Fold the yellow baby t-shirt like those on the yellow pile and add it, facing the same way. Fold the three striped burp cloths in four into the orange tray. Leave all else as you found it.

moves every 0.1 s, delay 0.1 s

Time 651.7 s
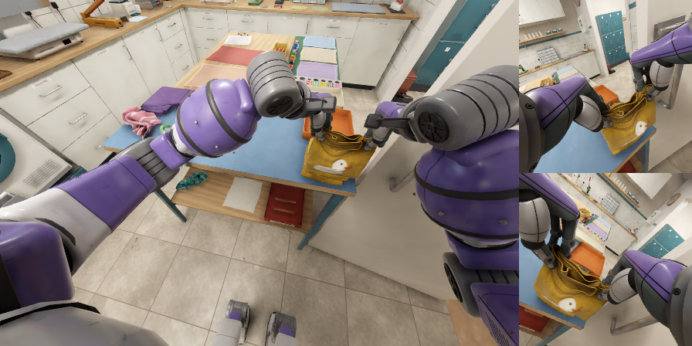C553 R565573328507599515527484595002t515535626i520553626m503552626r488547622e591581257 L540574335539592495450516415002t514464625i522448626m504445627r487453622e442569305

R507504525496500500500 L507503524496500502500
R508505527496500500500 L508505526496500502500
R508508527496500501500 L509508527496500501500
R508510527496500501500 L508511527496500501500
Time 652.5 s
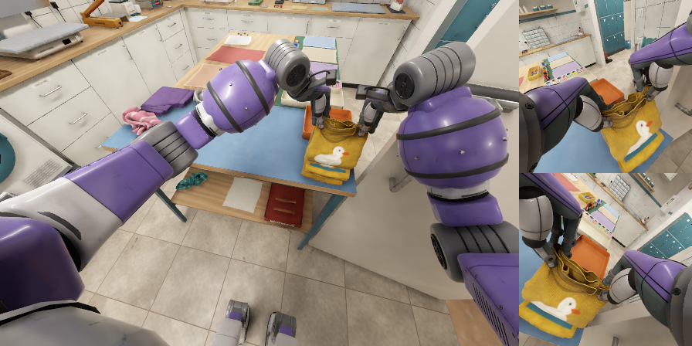C553 R571581347506600502527497596002t515535626i520552626m503552626r488547622e587576266 L545581355535592483450503413002t514464625i522448626m504445627r487453622e453564309

hold
R500499499 L499500500500500500500
hold
L500500500
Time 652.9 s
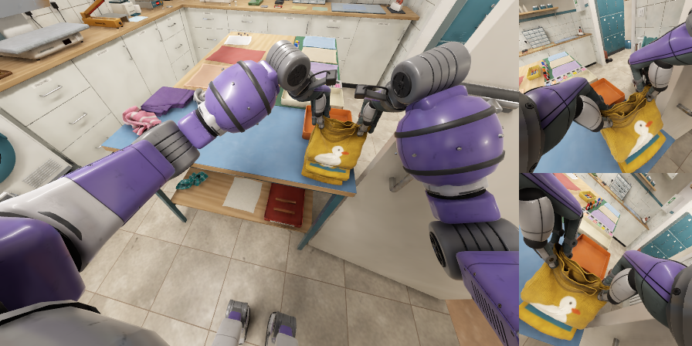C553 R571581348506600502527497596002t515535626i520552626m503552626r488547622e587576267 L546581355535592484450503413002t514464625i522448626m504445627r487453622e454564309

hold
hold
hold
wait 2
R497492492502500500500 L497491493502500499500
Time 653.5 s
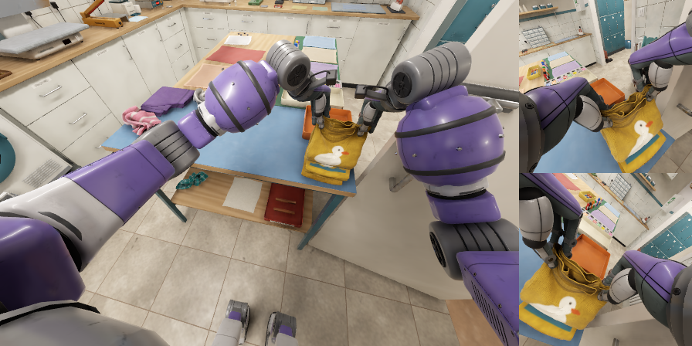C553 R571581348506600502527497596002t515535626i520552626m503552626r488547622e587576267 L546581355535592484450503413002t514464625i522448626m504445627r487453622e454564309

R495483484504500500500 L494483484504500498500
R493479478505500499500e508500493 L492479478505500498500
R492481475504500499500 L492481475504500499500
R491484473503500500500 L492484473503500499500
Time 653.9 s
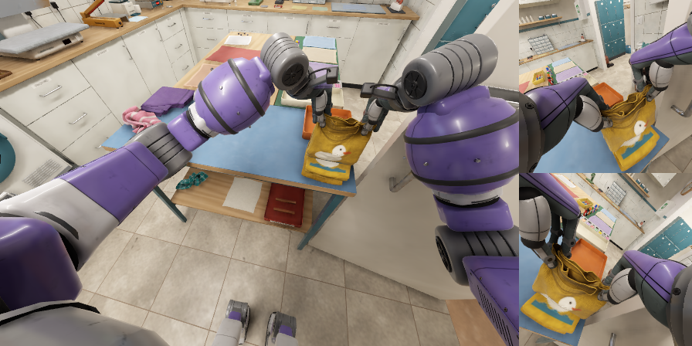C553 R569574341507599508527491596002t515535626i520552626m503552626r488547622e588576265 L543574349537592489451510414002t514464625i522448626m504445627r487453622e450564309

R491488472503500500500 L492488471502500499500
R492493471502500500500 L492493471502500499500e488503497
R493497471502500500500 L492497472
R494501477 L494502477501501500500
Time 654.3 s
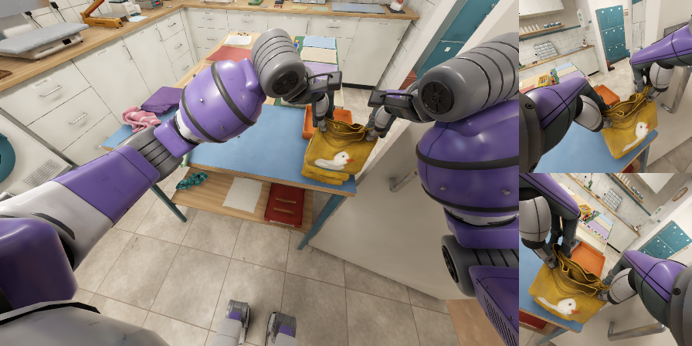C553 R565570328507599513527486595002t515535626i520552626m503552626r488547622e591579260 L540570335539592493451514414002t514464625i522448626m504445627r487453622e444566307

R496504484e507501491 L497505484
R498508491e510497491 L498507491
R500510496e510498491 L499510496
R500512500e505501492 L500512499
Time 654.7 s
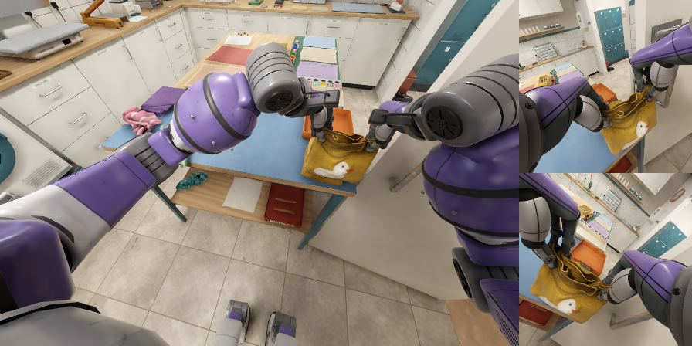C553 R564572323507599513527486595002t515535626i520552626m503552626r488547622e593579257 L538572331539592493450514414002t514464625i522448626m504445627r487453622e442568306

R500511502 L501511501
R500507502 L500506502
L500503501
hold
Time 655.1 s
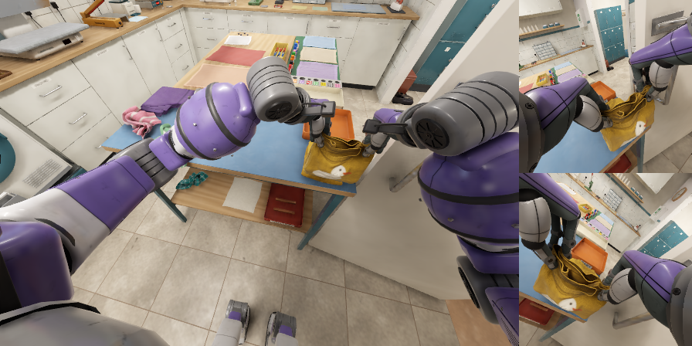C553 R564576324507599513527486595002t515535626i520552626m503552626r488547622e595580254 L539576331539592493450514414002t514464625i522448626m504445627r487453622e441570304

hold
hold
hold
hold
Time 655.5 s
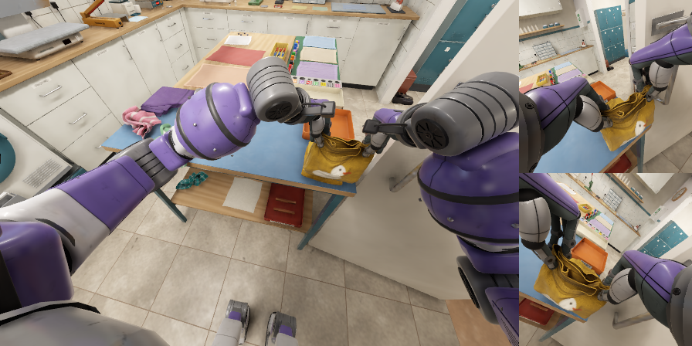C553 R564576324507599513527486595002t515535626i520552626m503552626r488547622e595580254 L539576331539592493450514414002t514464625i522448626m504445627r487453622e441570304

R502501508 L502501508
R504502516 L504502517
R505502522499500500500 L505502523499500500500
R506502526498500500500 L506502525498500501500
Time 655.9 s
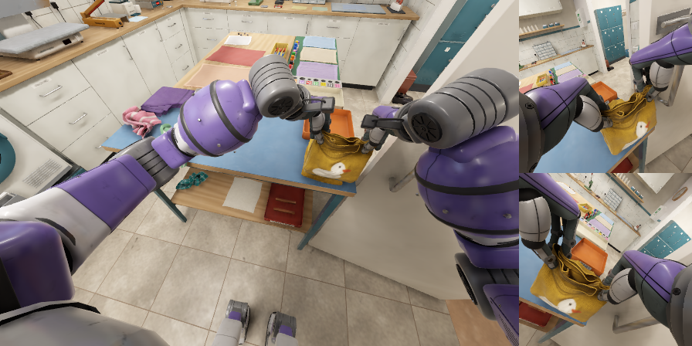C553 R565576329507599512527487595002t515535626i520552626m503552626r488547622e594579256 L540576337538592492450514414002t514464625i522448626m504445627r487453622e443569305

R507504527497500500500 L507504527497500501500
R508506528496500500500 L508506528496500501500
R508509528496500501500 L508510528496500502500
R508512527496500501500 L508512527496500502500
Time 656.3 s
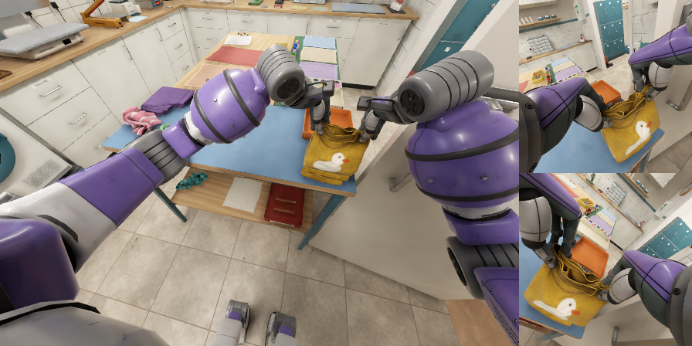C553 R568579341506600506527493596002t515535626i520552626m503552626r488547622e591576263 L543579348536592487450508414002t514464625i522448626m504445627r487453622e448566308

R508514525497500500500 L508514525497500501500
R507515524498500500500 L507515524497499501500
R507518523497500500500 L507518523497499501500
R507519521497500500500 L507519520497500501500
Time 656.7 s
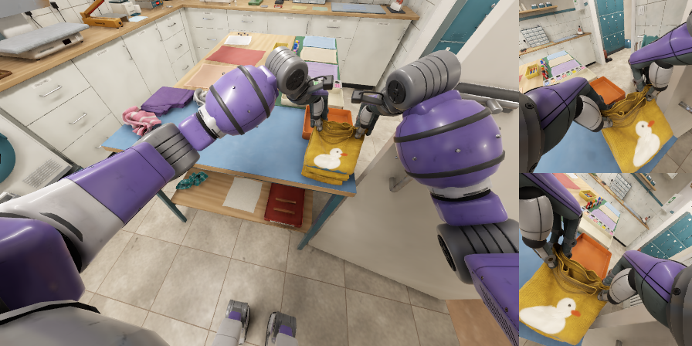C553 R571585350505600501527497596002t515535626i520552626m503552626r488547622e589575266 L546585357535592483450502413002t514464625i522448626m504445627r487453622e454565308

R505512512498500500500 L504512512
hold
L500500500
hold
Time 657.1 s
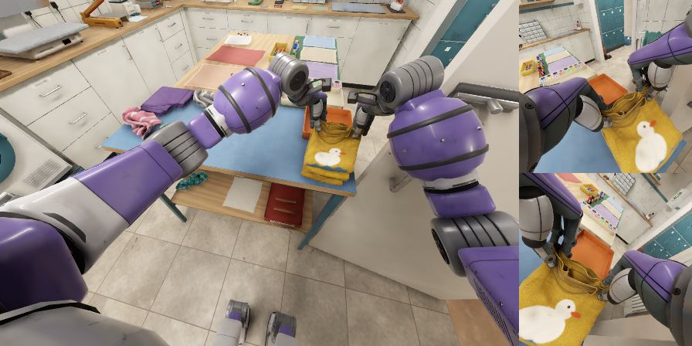C553 R572589354505600499527500596002t515535626i520552626m503552626r488547622e587574268 L547589362534592481450500414002t514464625i522449626m504445627r487453622e458564309

R500501500
hold
hold
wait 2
R502509508498500501500 L502509508498500501500
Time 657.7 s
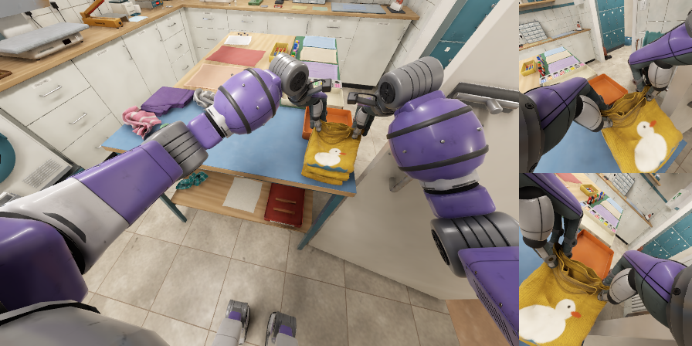C553 R572589354505600499527500596002t515535626i520552626m503552626r488547622e587574268 L547589362534592481450501414002t514464625i522449626m504445627r487453622e458564309

R504519516496500501500 L504519515496500502500
R505524518495500500500 L506524517495500502500
R505523515496500500500 L505523516496500501500
R504521512496500501500 L504521512496500501500
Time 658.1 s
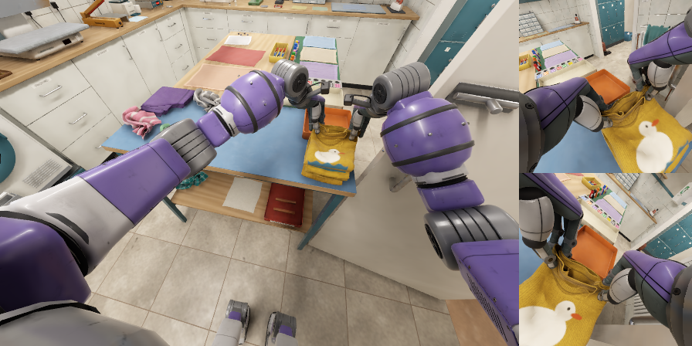C553 R574597360505600493527506596002t515535626i520552626m504552626r488547622e583573272 L549597367532592475450494414002t514464625i522449626m504445627r487453622e466561308

R503521510496500501500 L503521509496499502500
R502518507497500500500 L503518507497500502500
R502515504497500500500 L502515505498500501500e513490500
R501508502 L500508502
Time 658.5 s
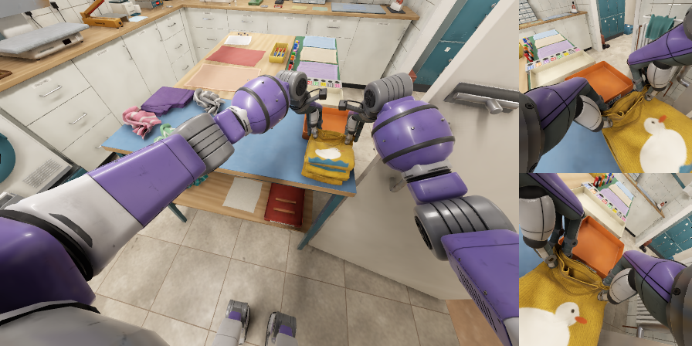C553 R575605363504599487527511596002t515535626i520552626m504552626r488547622e580572275 L550605371530591470450488414002t514464625i522449626m504445627r487453622e474557308

hold
L500501500
R500500500
hold
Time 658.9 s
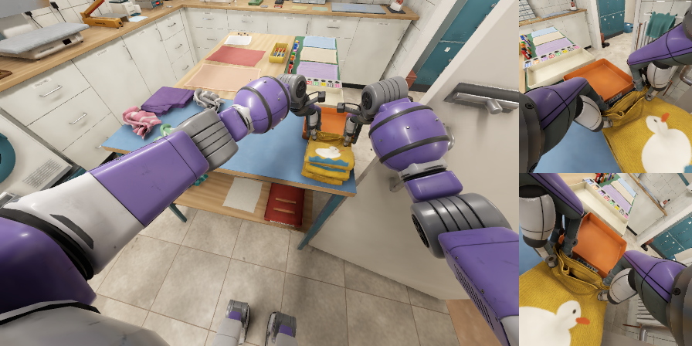C553 R575606364504599486527513595002t515535626i520552626m504552626r488547622e580572275 L550607371530591470450488414002t514464625i522449626m504446627r487453622e475557308

hold
hold
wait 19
R500500502502500499500t502523491i500487495m501495497r500503500 L500499502502500500500t503479492i498512495m500508496r500498500
R501499503504500499500t501509496i501500499m500505499r500508500 L500499503503500499500t502493497i499499499m500498498r499489501
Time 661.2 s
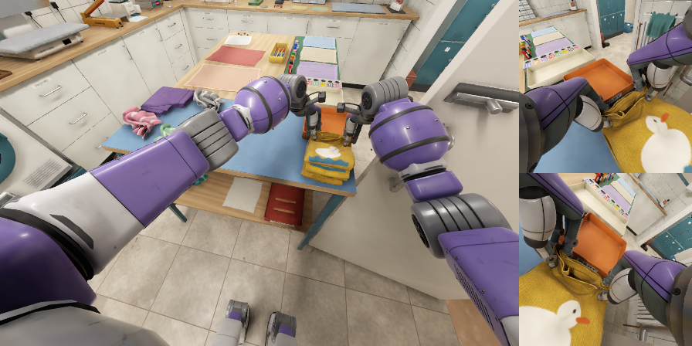C553 R575606364504599486527512595002t515535626i520552626m504552626r488547622e580572275 L550607371530591470450488414002t514464625i522449626m504446627r487453622e475557308

R501499505505500500500t500494498i501513500m500513499r499519501 L501499505504500498500t501507499i500486501m500487499r500484500
R502499506505500500500t500490499i500517500m500513499r500522501 L501499506505500498500t501512500i500483500m500487499r500484500
R501499507506500499500t500488500i500518499m500513500r500514500 L501498507506500498500t501514500i500483499m500487499r501491499
R501499506506500499500t500492500i500510498m500507500r501506499 L501499507506500498500t501509500i500492498m500495499r500492500
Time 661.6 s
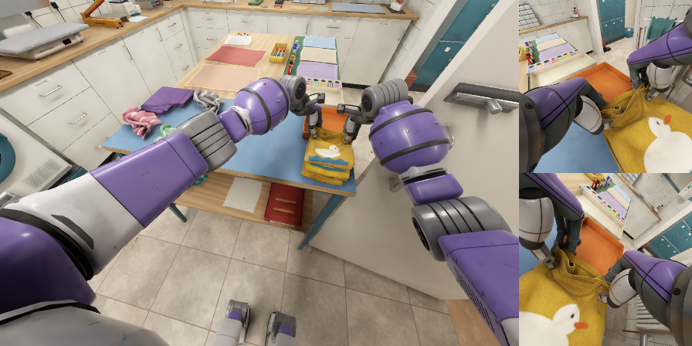C553 R576606366504600493527505596021t515529624i521564626m504565625r487567622e580573274 L551606374532592476450495414023t515471624i521434626m504434626r487436622e473558308

R501499507506500499500t500497500i500503499 L502499508506500498500t500503500i500498499r500495500
R502500508506500500500i500499500r500501500 L502500508505500498500i500502500m500501500
R502500509505500500500t500501500 L502500509504500498500t500499500
R502500509505500499500t500501500 L502500509504500498500t500495499i499500500r500504500
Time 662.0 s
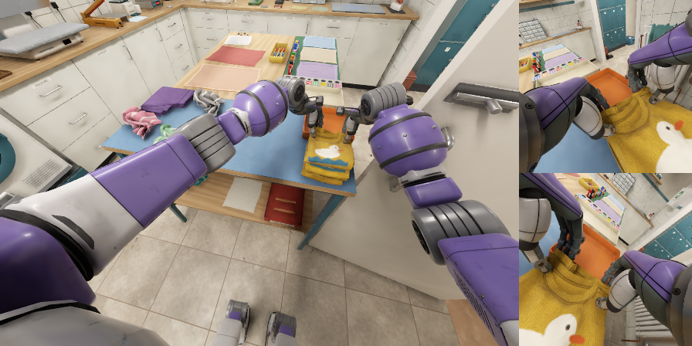C553 R576606370505600502527496596031t515523624i521570625m504570625r488570622e580574273 L551606377535592484450504413032t515477624i521430625m504430625r487430622e474558308

R502498510505500499500 L502499509505500498500t501491499i500502500m500501500
R502498508505500499500 L502498509505500498500t500500501i500500501m500500501r500499500
R501493507505500499500 L501493507505500498500t500503501i501500500m500499500e497496503
R500488504505500500500 L500487504504500498500e489497505
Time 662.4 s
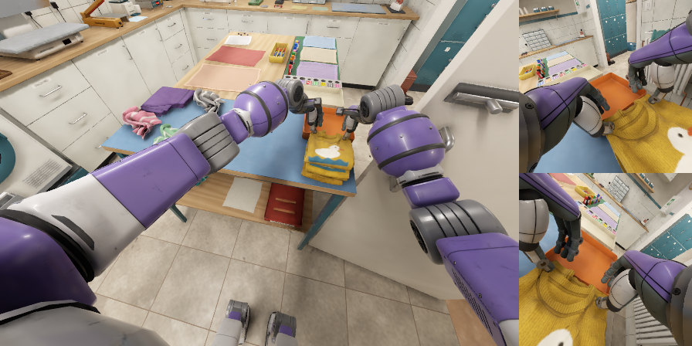C553 R577605373506599508527490596030t515524624i521570626m504570625r488570622e580574273 L552605381537592489450510414025t516471624i521431625m504431625r487433622e475558308

R497480500505500500500 L496480500504499498500
R495476496504500499500 L493475497504500499500
R495477494504499499500 L489475494504502500500m500501500
R497482494504499500500e509500494 L486480491504504500500
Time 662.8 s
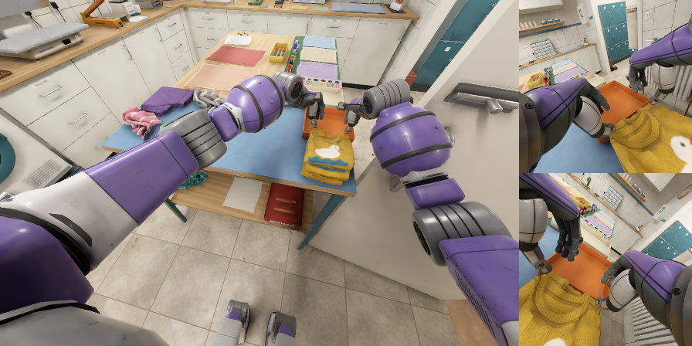C553 R576597374507599515527483595030t515524624i521570626m504570625r487570622e581574272 L551597382539592495451517415030t515475625i521431625m504430625r487430622e468558310

R498485491504499500500 L482483488503504500500
R496483489505499499500 L477482486503505501500
R492482486505499499500 L471483484503505501500
R490483484504499500500 L468487481503505501500
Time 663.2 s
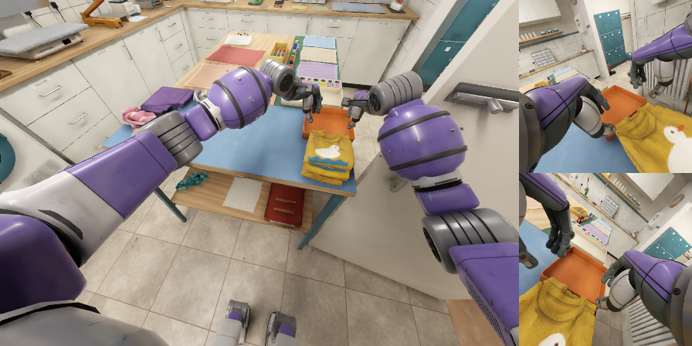C553 R574589370508597523525476594030t515524624i521570626m504570625r487570622e585576268 L542588376538592498445521419030t515475625i522431625m504431625r487430622e450560310

R489486483504499500500 L467490481503505501500
R489488482504499499500 L467493481503505501500
R487492482504499499500 L468495482502505501500
R487494483504499500500 L470497483502505501500
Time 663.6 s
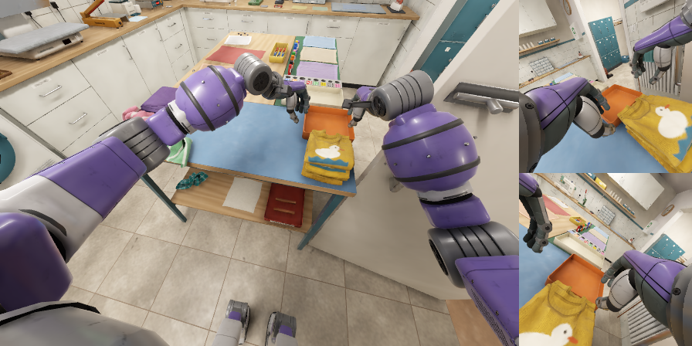C553 R570583364508595529524470592030t515524624i521570626m504570625r487570622e587578265 L530584369537593501440524424030t515476625i521431625m504431625r487430622e437562308

R488496485503499500500 L473498485502504500500
R491497487 L479500488501503500500
R495498493 L488500493
R498500498500500500500
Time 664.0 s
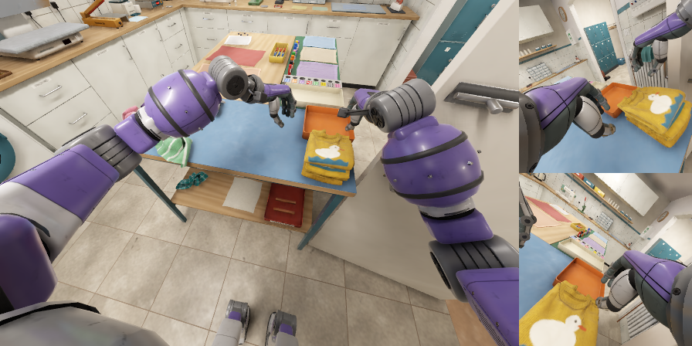C553 R565581357508594533523466591030t515524624i521570626m504570625r487570622e588581261 L518583362536593501435526428030t515476625i522431625m504431625r487430622e424562304

hold
hold
R500500500
B501502500
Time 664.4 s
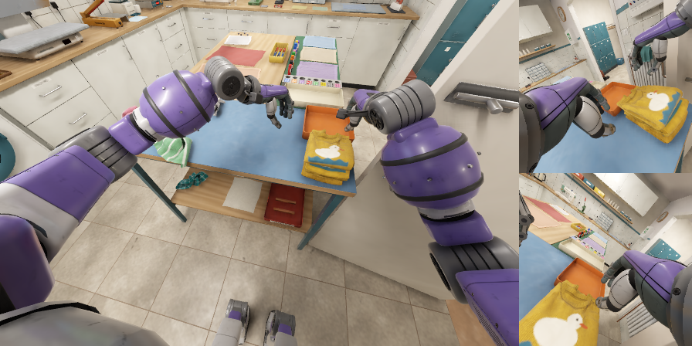C553 R565581357508594533523466591030t515524624i521570626m504570625r487570622e587581261 L517583362536593501435526428030t515475625i522431625m504431625r487430622e423562304

B503506500
B506510500
B509514500
B512518500
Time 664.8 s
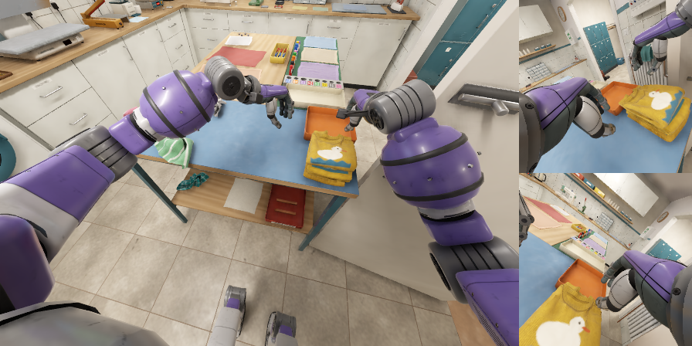C553 R565581357508594533523466591030t515524624i521570626m504570625r487570622e587581261 L517583362536593501435526428030t515475625i522431625m504431625r487430622e423562304

B514521500
B516524500
B518527500
B520530500
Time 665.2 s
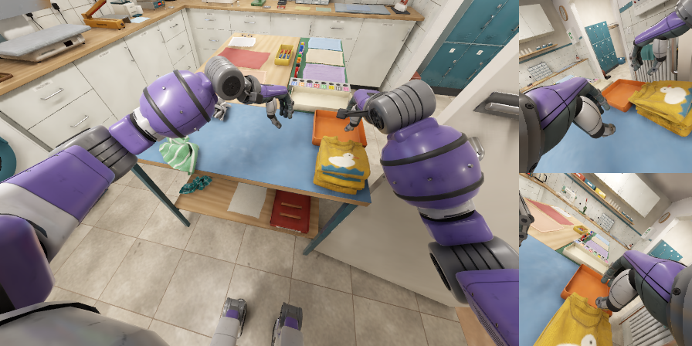C553 R565581357508594533523466591030t515524624i521570626m504570625r487570622e588581260 L517583362536593501435526428030t515476625i521431625m504431625r487430622e424562303

B521533501
B522534501
B524537500
B525538500
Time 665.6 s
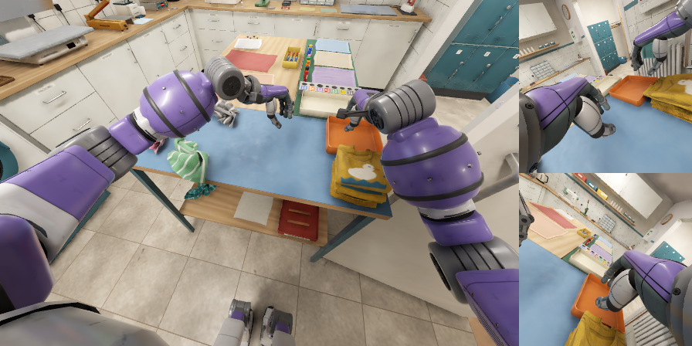C553 R565581357508594533523466591030t515524624i521570626m504570625r487570622e587581261 L517583362536593501435526428030t515475625i522431625m504431625r487430622e423562304

B525539500
B525539500
B526539500
B526539501
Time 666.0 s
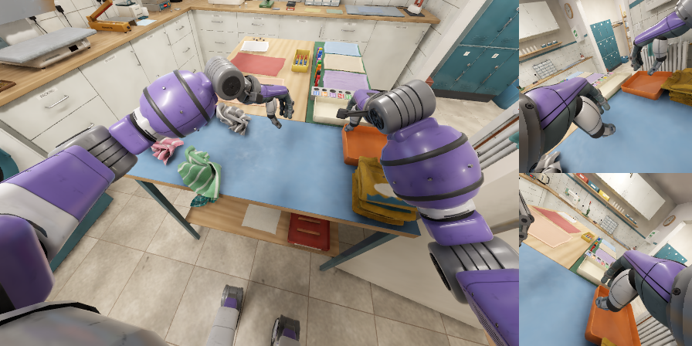C553 R565581357508594533523466591030t515524624i521570626m504570625r487570622e587581261 L517583362536593501435526428030t515475625i522431625m504431625r487430622e424562304

B525539501
B524538500
B523536500
B522533500
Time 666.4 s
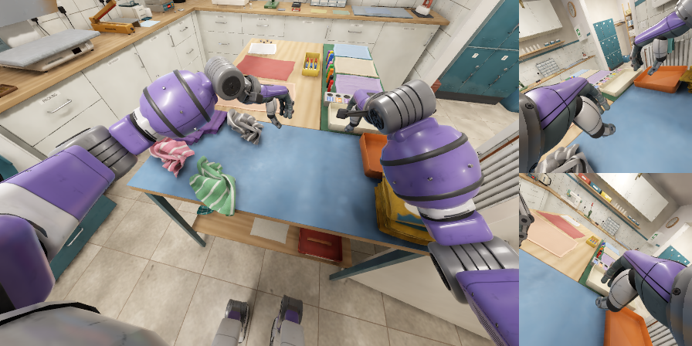C553 R565581357508594533523466591030t515524624i521570626m504570625r487570622e589581259 L517583362536593501435526428030t515475625i522431625m504431625r487430622e425562302

B520531500
B519528500
B516525500
B515523500
